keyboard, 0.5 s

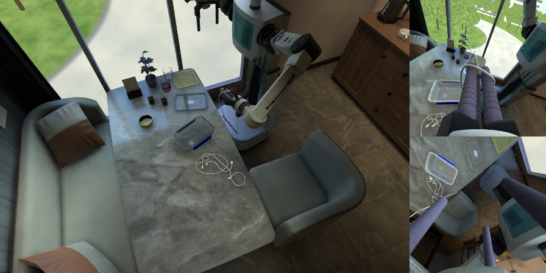R -35 786 1252, 0 100 0, -51 0 86, 116. L 60 928 864, -50 23 83, 71 -44 55, 12. Camera 2218, -4 84 54, 100 5 0

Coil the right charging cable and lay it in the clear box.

R> a1 L> a2 r14 s9 i17 q7 j8 x4
